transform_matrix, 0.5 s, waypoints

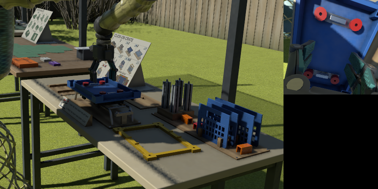R 574 -12 153, 1 0 -100, 100 4 1, 80. Base. Camera -112 -1554 562, 48 83 -27, 87 -49 5
matrix: -0.039 0.999 0.009 0.574 0.999 0.039 0.004 -0.012 0.004 0.009 -1.000 0.153; gripper: 0.080
base: 0.000 0.000 0.000

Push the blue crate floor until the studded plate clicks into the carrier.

matrix: -0.072 0.997 0.006 0.572 0.997 0.072 0.003 -0.017 0.002 0.006 -1.000 0.117
